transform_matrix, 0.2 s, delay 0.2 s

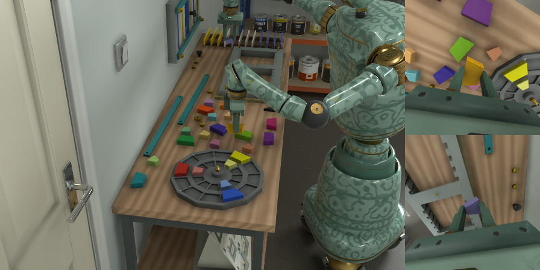R 490 -511 152, 0 -2 -100, 92 -38 1, 32. L 607 142 74, 0 -1 -100, 18 98 -1, 36. Base. Camera 969 1608 973, -14 -84 -53, -99 17 -1
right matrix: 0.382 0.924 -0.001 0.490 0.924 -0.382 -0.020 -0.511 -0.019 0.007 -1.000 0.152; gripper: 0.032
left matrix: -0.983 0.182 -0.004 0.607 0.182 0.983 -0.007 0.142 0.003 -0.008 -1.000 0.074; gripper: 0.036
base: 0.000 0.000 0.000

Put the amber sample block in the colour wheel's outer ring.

right gripper: 0.019
left matrix: -0.953 0.304 0.006 0.663 0.304 0.953 0.004 0.219 -0.004 0.006 -1.000 0.064; gripper: 0.025
